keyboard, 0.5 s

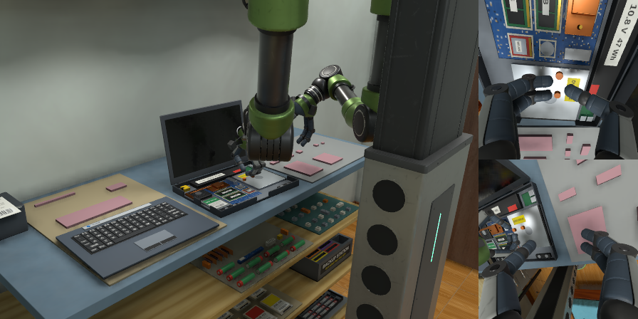R 186 471 1428, -31 95 -6, 80 30 52, 70, tips 0 -44 146, 12 43 147, -12 43 147. L 34 558 1330, 0 100 0, -68 0 73, 16, tips 0 17 129, 12 -15 130, -12 -15 130. Base. Camera 1441, 1 36 93, 100 -2 0

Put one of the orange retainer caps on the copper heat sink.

L> a3 f12 s3 x3 thumb 0 -2 -1 index 0 1 0 middle 0 1 0
